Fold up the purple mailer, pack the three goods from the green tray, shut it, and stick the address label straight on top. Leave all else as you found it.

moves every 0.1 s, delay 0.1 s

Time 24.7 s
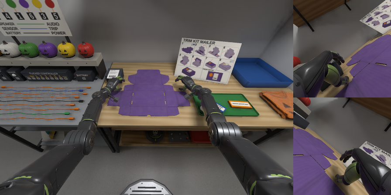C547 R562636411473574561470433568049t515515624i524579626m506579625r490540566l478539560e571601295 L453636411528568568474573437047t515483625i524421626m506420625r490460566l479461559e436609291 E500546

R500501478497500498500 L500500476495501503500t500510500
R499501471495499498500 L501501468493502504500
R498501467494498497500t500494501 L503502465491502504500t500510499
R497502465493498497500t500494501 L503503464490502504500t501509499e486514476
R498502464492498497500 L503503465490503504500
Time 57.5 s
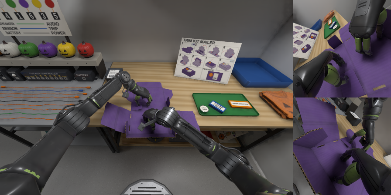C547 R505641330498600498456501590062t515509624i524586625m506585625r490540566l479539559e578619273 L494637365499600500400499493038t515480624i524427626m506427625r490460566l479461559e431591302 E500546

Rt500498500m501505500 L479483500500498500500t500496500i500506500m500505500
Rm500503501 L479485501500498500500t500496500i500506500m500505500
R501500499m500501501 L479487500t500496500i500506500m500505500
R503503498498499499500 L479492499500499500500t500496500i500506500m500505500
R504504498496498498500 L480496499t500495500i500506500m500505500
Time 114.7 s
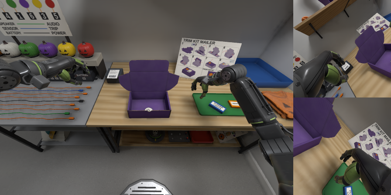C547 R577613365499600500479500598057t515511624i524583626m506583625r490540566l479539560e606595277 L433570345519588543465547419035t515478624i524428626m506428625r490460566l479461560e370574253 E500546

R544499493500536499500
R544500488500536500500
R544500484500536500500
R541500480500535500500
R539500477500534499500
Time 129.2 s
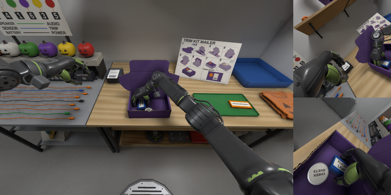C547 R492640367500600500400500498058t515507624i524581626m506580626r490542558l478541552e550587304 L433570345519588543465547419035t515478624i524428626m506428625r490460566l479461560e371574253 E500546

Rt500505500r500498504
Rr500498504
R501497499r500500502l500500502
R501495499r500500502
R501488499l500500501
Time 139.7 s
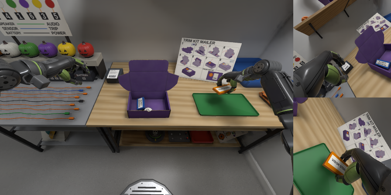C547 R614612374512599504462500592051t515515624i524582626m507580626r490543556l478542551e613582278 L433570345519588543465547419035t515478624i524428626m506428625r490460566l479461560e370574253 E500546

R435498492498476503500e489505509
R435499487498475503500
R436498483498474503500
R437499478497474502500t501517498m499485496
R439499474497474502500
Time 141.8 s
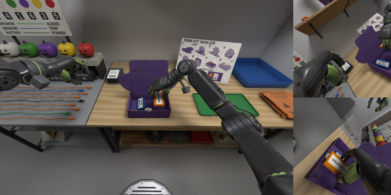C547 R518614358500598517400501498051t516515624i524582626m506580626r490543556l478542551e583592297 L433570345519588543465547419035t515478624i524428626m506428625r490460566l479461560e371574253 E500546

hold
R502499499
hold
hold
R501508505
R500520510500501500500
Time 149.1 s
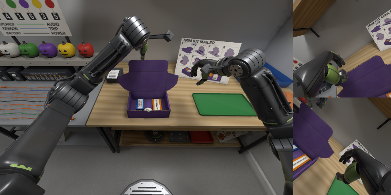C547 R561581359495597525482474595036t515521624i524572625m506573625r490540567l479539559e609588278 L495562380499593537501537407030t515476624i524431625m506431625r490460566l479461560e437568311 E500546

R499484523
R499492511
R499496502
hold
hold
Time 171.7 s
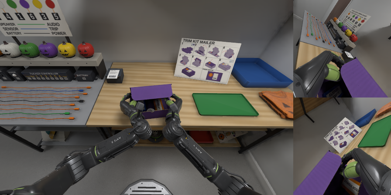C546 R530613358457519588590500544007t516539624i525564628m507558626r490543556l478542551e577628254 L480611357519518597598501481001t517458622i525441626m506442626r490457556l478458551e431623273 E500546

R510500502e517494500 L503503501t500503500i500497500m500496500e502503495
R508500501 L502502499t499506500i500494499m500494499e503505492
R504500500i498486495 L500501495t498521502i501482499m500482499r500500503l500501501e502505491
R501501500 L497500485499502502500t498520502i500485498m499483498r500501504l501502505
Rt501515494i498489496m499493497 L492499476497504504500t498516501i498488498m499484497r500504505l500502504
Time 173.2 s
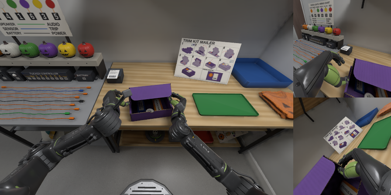C546 R535614359455519587589500546000t516541623i525556627m506555625r490543556l478542551e583626253 L472600343535573558568523430044t515483624i524424625m506423625r490460566l478461560e409609279 E500546

Rt501516494i498491497m500494498 L515470513482517518500
L519472513483517517500
L529481515482517515500e528459534
L539490518482515513500e529452532
L548499522482513512500e534446529
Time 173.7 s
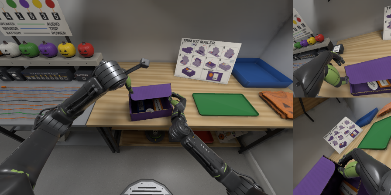C546 R535614359455519587589500546000t517541623i525556627m507555626r490543556l478542551e583626253 L482586349519596521535513407044t515483624i524424625m506423625r490460566l478461560e420587301 E500546

L552506523482512510500e541446524
L547511520485510508500e538456515
L536516515489508505500e533472508
L520520509494504503500e521490503
L508522503e508505500
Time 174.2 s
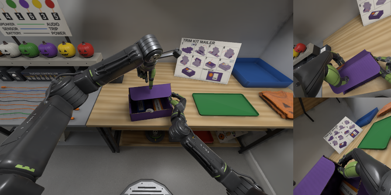C547 R535614359455519587589500546000t517541623i525556627m507555626r490543556l478542551e583626252 L505590358502599488514488402044t515483624i524424625m506423625r490460566l478461560e439563312 E500546

L501517499501500499500e499510499
L499511498502500499500e497508499
L499505499
Rt501516493i498492497m499494497
hold
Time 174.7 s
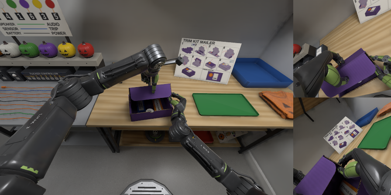C547 R535614359455519587589500546000t517541623i525556627m507555626r490543556l478542551e583626252 L508598359501599488513488402045t515483624i524424625m506423625r490460566l478461560e441565312 E500546

Lt500499500
hold
hold
hold
L499500499
Lt500499501
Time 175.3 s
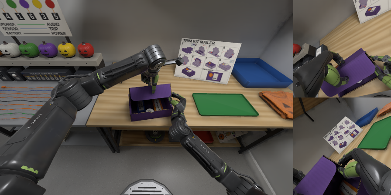C547 R535614359455519587589500546000t517541623i525556627m507555626r490543556l478542551e583626252 L508598359501599488513488402045t515483624i524424625m506423625r490460566l478461560e441565312 E500546

hold
hold
Rt500509497i499495499m499497499
Rt500501500i500499500m500499500 Lt500499500
Rt500498500i500502500m500502500
Rt500496500i500506501m500504500 Lt500499499
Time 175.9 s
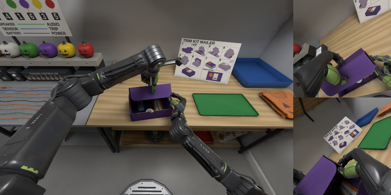C547 R535614359455519587589500546001t517541624i526557627m506556626r490543556l478542551e583626252 L508598359501599488513488402044t515483625i524424625m506423625r490460566l478461560e441565312 E500546

Rt500491500i501511499m500510500r500499502l500499501
Rt499483500i499512499m500513500r500498503l500498504
Rt499488500i498509498m500510499r500497504l501497504
Rt499493500i498504499r500499506l501499505
Rm500501500r500500504
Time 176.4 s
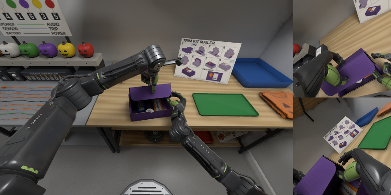C547 R535614359454519587589500546028t516526624i525569626m507568626r490541559l478540554e583626252 L508598359501599488513488402044t515483624i524424625m506423625r490460566l478461560e441565312 E500546

Rr500500503l501500502
Rr500500502l500500502
R500500499r500500502
R500500498r500500502l500500502
R501501496 L499500498
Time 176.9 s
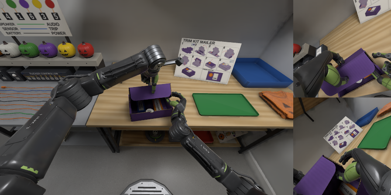C547 R535614359454519587589500546030t516524624i524570625m506570626r490541565l478539558e583626252 L508598359501599488513488402044t515483624i524424625m506423625r490460566l478461560e441565312 E500546

R504501491 L499501497502500500500
R510501484 L500503495504500501500
R521500479 L500505493505500501500
R533499477e534488476 L500505493505500501500i499501500
R538497480e538483477 L500505494504501501500m501501501
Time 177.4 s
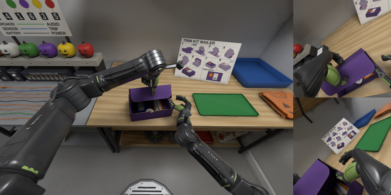C547 R542615351454519587589500546030t516524624i524570625m506570626r490540566l478539559e588626246 L508599358500600494513494401044t515482624i524423625m506423625r490460566l478461560e440567311 E500546

R533496486e528485480 L500504495503500501500t499500501
R522497492e515492484 L499503497502500500500
R509498496 L499502498501500500500
Lt500499500
Li501501500
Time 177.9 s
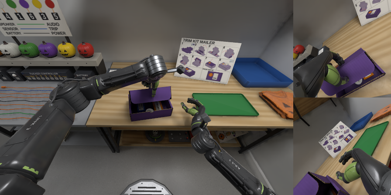C546 R554614346454519587588500547030t516524624i524570625m506570626r490540566l478539559e600619236 L508600357499600498513498401045t514483625i523424625m507423626r490460566l478461560e438568311 E500546

Lm500501499
Lm499501499
hold
Lt500498499
Lt501498499m500501500
R498499499
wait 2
L498501498502500500500t500498500i500501500
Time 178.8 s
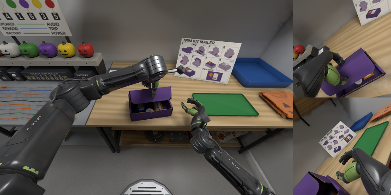C547 R554614346454519587588500547030t516524624i524570625m506570626r490540566l478539559e600620236 L508601357499600498513498401044t515483624i524424625m506424625r490460566l478461560e438568311 E500546

L497502498505500500500t500492499i499504499m500504499r500500499l501500499
L496504497508499501500r500499498l501500498
L495505496510499502500
L496505496511500502500i500503500r500499498l500500498
L496505497512500502500i500504500m500503500
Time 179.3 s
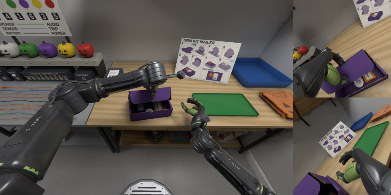C547 R554614346454519587588500547030t516524624i524570625m506570626r490540566l478539559e600620236 L507602356498600509514509401038t516479624i523426625m506425624r490459564l479461558e436569311 E500546

L496505498513499502500m500503500
L497505498513499502500t499497500i500504500m500503500e497503499
L498505498512500502500t499497500e500500500
L498504499510500502500t499497500i500503500m500502500e501501500
L498503500507500501500t499496500i499504500m500503500
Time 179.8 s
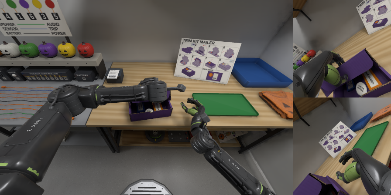C546 R554614346454519587588500547030t516524624i524570625m506570626r490540566l478539559e600620237 L506604356495595532513532406033t515476624i524428625m506428624r490459563l479461557e435571311 E500546

L498502500
L498502500
Lt500496499i500504499m500503499
hold
hold
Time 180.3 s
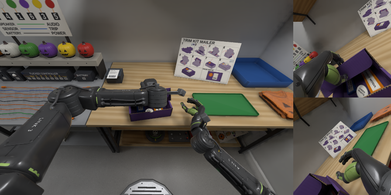C546 R554614346454519587588500547030t516524624i524570625m506570626r490540566l478539559e600620237 L506604357494592538513538408030t515475624i523430625m507430624r490459563l479461557e435571311 E500546

L498505496503499501500
L499510492507499502500
L499518488511499502500
L499524486514499502500
L499528486517500503500
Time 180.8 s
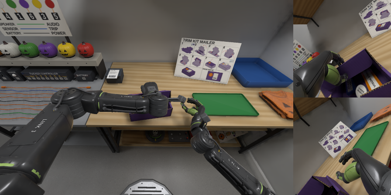C546 R554614346454519587588500547030t516524624i524570625m506570626r490540566l478539559e600620237 L506608354492588546513547413029t515475623i524431625m507431624r490459563l479461557e436574310 E500546

L499528487517500503500
L499522491514500503500e510514496
L498516494510500502500t499495500m499501501e508509497
L498508497
hold
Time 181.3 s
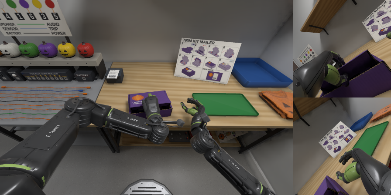C546 R554614346454519587588500547030t516524624i524570625m506570626r490540566l478539559e600620237 L507619350489572568511569428029t515475624i524431625m507430624r490459563l479461557e441583308 E500546

Lm500503500
Lt500496499m500503499
Lt500497499i500502500m500502499
Lt500499500i500501500m500501500
L498500499498500500500t500501500i500499500m500499500
L498499498496500499500t500503500i500497500m500496500
L498499498495500499500t500504500i500495500m500495500
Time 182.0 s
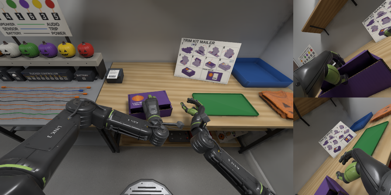C546 R554614346454519587588500547030t516524624i524570625m506570626r490540566l478539559e600620237 L507620349489572568510569428032t515476624i524429625m506429625r490459563l479461557e441583307 E500546

L498499497495500499500t500518500i500483500m500483500r500500501l500500501
L499499497495500499500t500519499i499481499m500484500r500500502l500500502
L500498497495500499500t500519499i499482499m500489500
L500500496493500499500t501517499i499495500m500499500r500500502
L500501496491500499500t501517499i500503501r500501502
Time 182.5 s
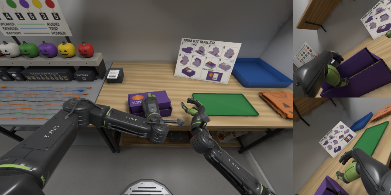C546 R554614346454519587588500547030t516524624i524570625m506570626r490540566l478539559e600620236 L507619348490579561512562422062t514487624i524409625m506411625r490459565l478461559e439583307 E500546

L500503497489500499500t501516499i500507501
L499504498489500498500t502516498l500500501
L499505497489501498500r500500502e496498500
L500507496491501498500t501510500i500499500m500501500
L501508495492500499500t501497501i500502500m500503500r500499500l501500499
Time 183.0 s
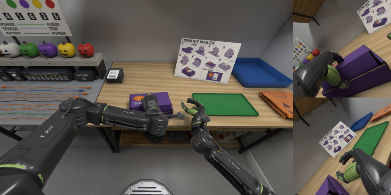C546 R554614346454519587588500547030t516524624i524570625m506570626r490540566l478539559e600620237 L507620347492588546513547413065t515493624i523413626m506413625r490460565l478461560e437582308 E500546

L500510493491500499500t501495501m500504500r500500497l501500497
L500511494491500499500i500504500m500506499
L500510495492500499500i500503500m500506499r500500497
L500511495492500499500t501504501r500500497l500499498
L500512495492501499500t501500501i500507500m500511500r500500497l500500498
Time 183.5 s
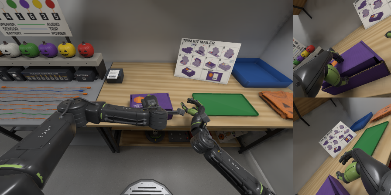C546 R554614346454519587588500547030t516524624i524570625m506570626r490540566l478539559e600620237 L507622345494594534515534407055t514482624i523413625m506411625r490460563l479461557e436583307 E500546

L500514495494501500500t501504501i500506500m500511500r500500497l500500498
L500516496t501507501i500505500m500510500r500499498l500499498
L499518496t501509501m500509500l500499499
L499516497t501510501i500503500r500499501l500500501
L499513497t501511501m500509500r500500502
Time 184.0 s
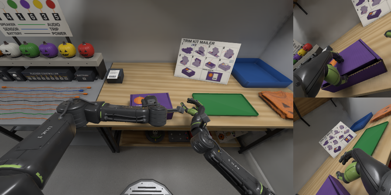C546 R554614347454519587588499547030t516524624i524570625m506570626r490540566l478539559e600620237 L507623345496596528515529405050t514478623i524415626m506411625r490459560l479460554e436584308 E500546

L499503497r500500503l500501502e501498501
L499491497t501511501i500502500m500508500l501500502e501492503
L500478498498500500500r500500502e501489504
L500469499t500507500i500497500m500497500l500500502e501485505
L500472498t500506500i500496500r500500502l500501502
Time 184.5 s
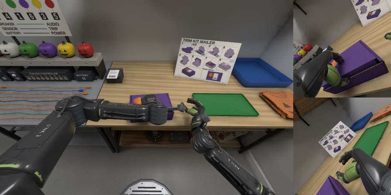C547 R554614346454519587588500547030t516524624i524570625m506570626r490540566l478539559e600620236 L507619343495596526514526405055t515488624i524417625m506418626r490459563l479460557e436580308 E500546

L499480499l500500502
L499489499r500500502
Ll500500501
hold
hold
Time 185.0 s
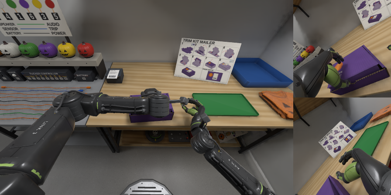C547 R554614346454519587588500547030t516524624i524570625m506570626r490540566l478539559e600620236 L507610343495597526514526405065t515493624i524413625m506414626r491459566l479461559e436576309 E500546

L499504496500501500500
L499508493500502499500
L499514489500504499500
L499517487501505499500
L499519488500504500500
L499517492500502500500
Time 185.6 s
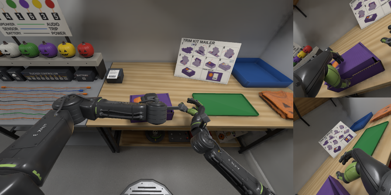C547 R554614346454519587588500547030t516524624i524570625m506570626r490540566l478539559e600620236 L507616339498596526509526404065t515493624i524413625m506413626r491459566l479461559e434580308 E500546

L499515495e499505498
L499514496
L499510497
L499507497
L499504498
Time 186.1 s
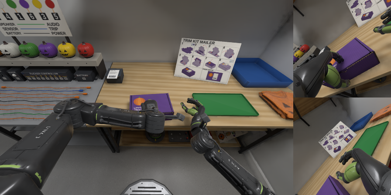C546 R554614346454519587588500547030t516524624i524570625m506570626r490540566l478539559e600620236 L507624337498596526508527404066t515493624i524413625m506411626r491459566l479461559e433583307 E500546

Lm500503500
Lm500504500
Lm500504499
Lm500505499
L499501499
L499502499m500504500
L499504499
